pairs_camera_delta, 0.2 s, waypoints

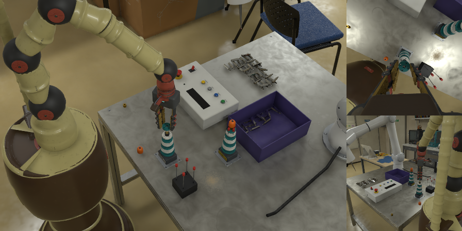R -25 32 1686, 0 67 74, 89 33 -30, 34. Base. Camera 1498, -1 -67 -74

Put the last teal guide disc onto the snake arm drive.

position x=+0 y=+12 z=+13 rotation rx=+0.0 ry=+0.1 rz=-0.1 grip=-5
